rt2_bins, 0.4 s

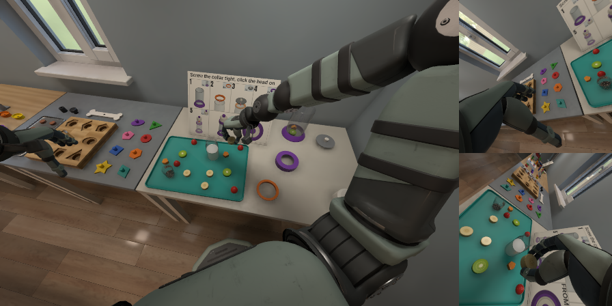R 471 -161 181, 0 1 -100, 83 56 0, 24, tips 14 20 105, 20 57 106, 5 57 105, -9 35 49. L 462 280 299, 0 -1 -100, -100 0 0, 81, tips 13 10 103, 18 -89 104, 3 -89 105, -11 -90 102. Base. Head -20 54. Camera 122 -24 612, 55 -20 -81, -34 -94 0

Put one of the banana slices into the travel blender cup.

0 143 45 149 128 128 103 224 128 128 128 128 128 128 128 128 128 128 128 128 128 128 128 128 128 128 0 128 128 128 128 128 128 128 128 128 128 128 128 128 128 128 128 128
